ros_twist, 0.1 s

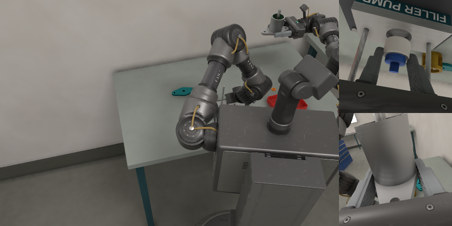R 680 -61 356, -34 94 0, 94 34 0, 58. L 510 96 80, 60 22 -77, -35 94 0, 37. Base. Camera -578 223 1172, 66 11 -74, 12 -99 -4

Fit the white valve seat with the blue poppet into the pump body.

right_twist: {linear: {x: 0.000, y: 0.000, z: 0.000}, angular: {x: 0.00, y: 0.00, z: 0.00}}
right_gripper: {position: 0.049}
left_twist: {linear: {x: -0.003, y: 0.002, z: -0.018}, angular: {x: 0.00, y: 0.00, z: 0.00}}
left_gripper: {position: 0.029}
cmd_vel: {linear: {x: 0.000, y: 0.000}, angular: {z: 0.00}}
